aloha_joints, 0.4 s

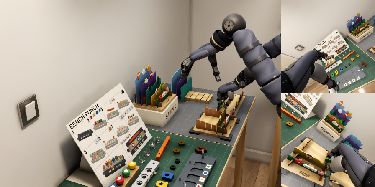R joints 47 15 -87 112 7 -98 88, 420 34 106, 6 -1 -100, 100 -1 6, 0, tips 15 38 124, 16 58 125, 7 45 63, -10 43 56, -22 41 51. L joints 3 73 39 118 79 -100 17, 404 460 431, 0 0 -100, -100 0 0, 96, tips 15 12 123, 21 -106 124, 4 -106 125, -13 -107 122, -28 -104 102. Torso joints 811. Base. Camera 50 1599 929, 42 -80 -43, -89 -45 -4
[0.057, 1.273, 0.676, 2.060, 1.381, -1.743, 0.296, 1.00, 0.015, 0.012, 0.123, 0.021, -0.106, 0.124, 0.004, -0.106, 0.125, -0.013, -0.107, 0.122, -0.028, -0.104, 0.102, 0.816, 0.256, -1.521, 1.954, 0.118, -1.713, 1.544, 0.00, 0.015, 0.038, 0.124, 0.016, 0.058, 0.125, 0.007, 0.045, 0.063, -0.010, 0.043, 0.056, -0.022, 0.041, 0.051, 0.811, 0.000, 0.000, 0.000]

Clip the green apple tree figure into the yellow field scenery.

[0.055, 1.269, 0.677, 2.060, 1.379, -1.743, 0.293, 1.00, 0.015, 0.012, 0.123, 0.021, -0.106, 0.124, 0.004, -0.106, 0.125, -0.013, -0.107, 0.122, -0.028, -0.104, 0.102, 0.803, 0.237, -1.533, 1.922, 0.102, -1.696, 1.551, 0.00, 0.017, 0.049, 0.120, 0.018, 0.048, 0.122, 0.007, 0.045, 0.062, -0.011, 0.043, 0.055, -0.022, 0.041, 0.051, 0.812, 0.000, 0.000, 0.000]
